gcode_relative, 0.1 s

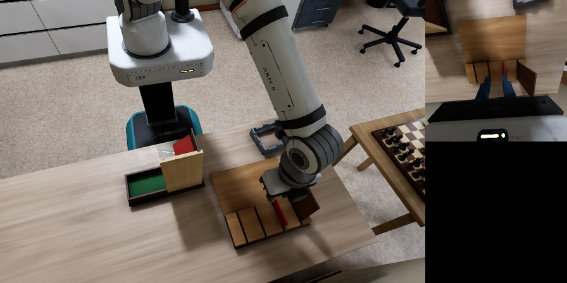R 660 235 147, -1 1 -100, -4 100 1, 26. Base. Camera 818 1 709, -51 18 -84, 26 97 5

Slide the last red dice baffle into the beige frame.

G91 G1 X5.9 Y6.6 Z-10.1
